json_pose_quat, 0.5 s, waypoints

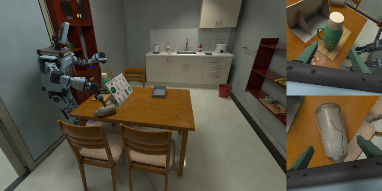R 507 -502 884, 25 9 -96, 34 -94 0, 110. L 470 246 1092, 5 -79 -61, -100 -5 -2, 80. Base. Camera 728 -1796 1564, 13 89 -44, 99 -16 -3
{"right": {"position": [0.507, -0.502, 0.884], "rotation": [0.025, -0.976, -0.170, -0.134], "gripper": 0.110}, "left": {"position": [0.470, 0.246, 1.092], "rotation": [0.297, 0.649, -0.621, 0.323], "gripper": 0.080}, "base": [0.000, 0.000, 0.000]}

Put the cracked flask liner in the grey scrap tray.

{"right": {"position": [0.524, -0.493, 0.791], "rotation": [0.026, -0.975, -0.176, -0.131]}, "left": {"position": [0.470, 0.247, 1.092]}}
